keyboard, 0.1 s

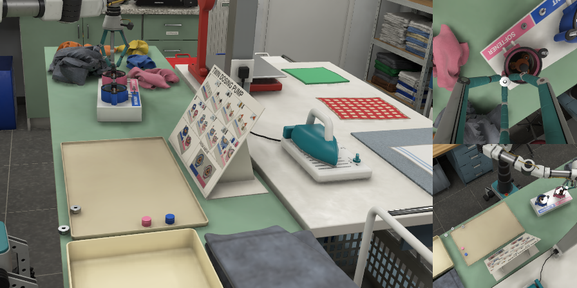R -377 625 2160, 0 100 0, -83 0 -56, 20, tips 0 -16 199, 15 8 199, -15 8 199. Base. Camera 752, 3 40 92, 100 -7 0

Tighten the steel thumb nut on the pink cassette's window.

> e12 x15
